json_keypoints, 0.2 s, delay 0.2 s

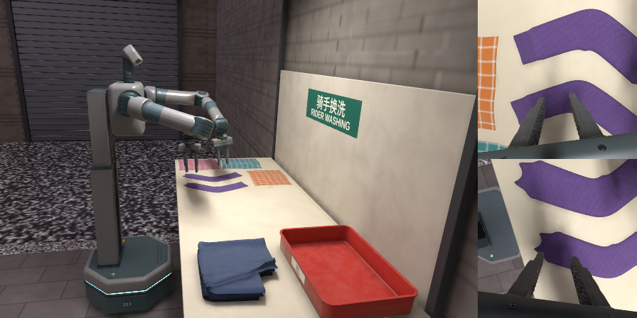R 410 -126 104, 7 0 -100, 92 -38 6, 52. L 618 -50 120, 8 1 -100, -96 -25 -8, 45. Base. Camera 282 -2088 775, 20 94 -29, 98 -20 4
{"right": {"points": [401.6, -125.4, 223.4, 376.5, -112.1, 101.5, 442.6, -139.1, 105.9]}, "left": {"points": [608.0, -50.5, 239.9, 586.6, -57.7, 117.7, 648.8, -41.5, 122.8]}, "base": [0.0, 0.0, 0.000]}

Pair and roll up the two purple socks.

{"right": {"points": [416.7, -127.9, 212.6, 387.5, -108.5, 91.9, 451.3, -147.0, 93.3]}, "left": {"points": [682.0, -114.7, 219.6, 654.9, -124.8, 98.8, 715.6, -103.0, 100.5]}}
